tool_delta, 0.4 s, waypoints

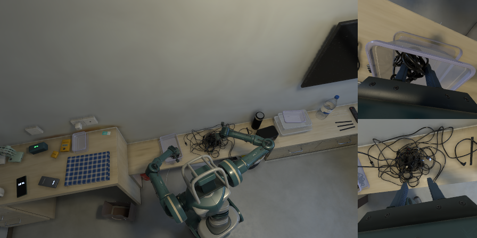R 221 1765 835, -5 97 23, 97 -1 24, 51. L -183 1965 777, -4 98 19, -96 2 -29, 38. Base. Camera 1998, -6 86 50, 100 7 0

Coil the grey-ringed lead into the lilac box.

R500500500500500500500 L504502500499503500537 B500500500
